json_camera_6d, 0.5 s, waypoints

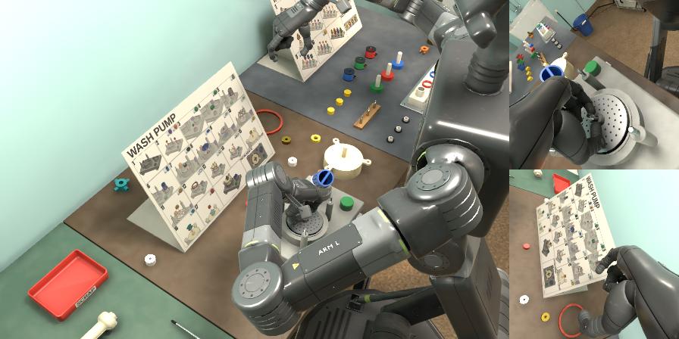R 87 -285 1359, -1 70 72, -94 23 -24, 41, tips 15 8 117, 15 85 119, 6 44 74, -10 40 66, -21 39 59. L 120 117 1315, 2 69 72, -77 47 -43, 5, tips 17 -33 107, 18 -60 108, 6 -45 62, -10 -43 56, -22 -42 51. Base. Camera 1927, 1 -69 -72
{"right": {"position": [0.087, -0.285, 1.359], "rotation": [0.338, 0.679, -0.652, -0.941, 0.234, -0.245], "gripper": 0.041, "thumb": [0.015, 0.008, 0.117], "index": [0.015, 0.085, 0.119], "middle": [0.006, 0.044, 0.074], "ring": [-0.010, 0.040, 0.066], "little": [-0.021, 0.039, 0.059]}, "left": {"position": [0.120, 0.117, 1.315], "rotation": [0.636, 0.549, -0.543, -0.772, 0.471, -0.427], "gripper": 0.005, "thumb": [0.017, -0.033, 0.107], "index": [0.018, -0.060, 0.108], "middle": [0.006, -0.045, 0.062], "ring": [-0.010, -0.043, 0.056], "little": [-0.022, -0.042, 0.051]}, "base": [0.000, 0.000, 0.000]}

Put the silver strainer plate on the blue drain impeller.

{"right": {"position": [0.087, -0.285, 1.359], "rotation": [0.324, 0.683, -0.655, -0.946, 0.224, -0.233], "gripper": 0.041, "thumb": [0.014, 0.009, 0.117], "index": [0.015, 0.086, 0.119], "middle": [0.006, 0.044, 0.074], "ring": [-0.010, 0.040, 0.065], "little": [-0.021, 0.039, 0.059]}, "left": {"position": [0.120, 0.121, 1.319], "rotation": [0.636, 0.555, -0.537, -0.772, 0.467, -0.432], "gripper": 0.000, "thumb": [0.018, -0.041, 0.102], "index": [0.020, -0.051, 0.104], "middle": [0.006, -0.044, 0.063], "ring": [-0.010, -0.042, 0.056], "little": [-0.022, -0.042, 0.051]}, "base": [0.000, 0.000, 0.000]}
